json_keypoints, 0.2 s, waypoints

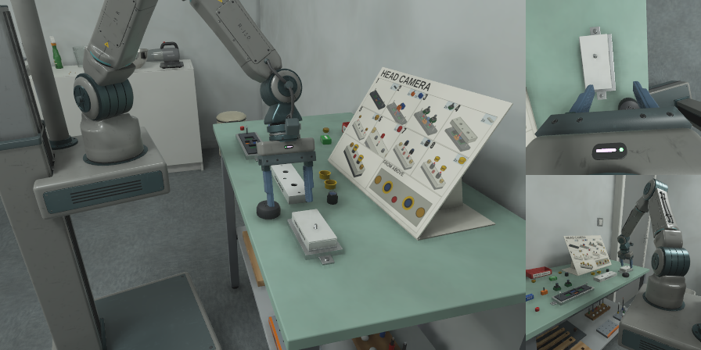R 361 -422 69, -8 -34 -94, -98 21 1, 71. Base. Camera 32 -1015 444, 37 82 -43, 91 -42 -2
{"arm": {"points": [370.5, -381.5, 181.0, 405.4, -431.8, 68.2, 316.3, -412.8, 69.0]}, "base": [0.0, 0.0, 0.000]}

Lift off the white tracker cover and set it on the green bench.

{"arm": {"points": [390.8, -399.9, 168.8, 419.0, -477.2, 70.7, 331.8, -458.3, 71.3]}, "base": [-0.1, 0.0, 0.000]}
